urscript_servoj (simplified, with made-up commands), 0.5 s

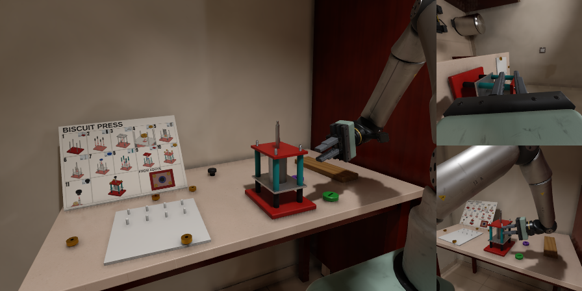R joints 48 47 16 100 38 96 -60, 432 -100 176, -16 96 -22, -4 21 98, 20. Torso joints 517. Base. Camera -114 386 387, 92 -31 -24, -34 -94 -6
servoj([0.8413, 0.8272, 0.2777, 1.7496, 0.6643, 1.6734, -1.0478])
rq_move(209)
set_torso([0.517])
set_base([0.000, 0.000, 0.0000])

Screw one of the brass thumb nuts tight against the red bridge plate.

servoj([0.6433, 0.5533, 0.3288, 2.0515, 0.4769, 1.3751, -1.0869])
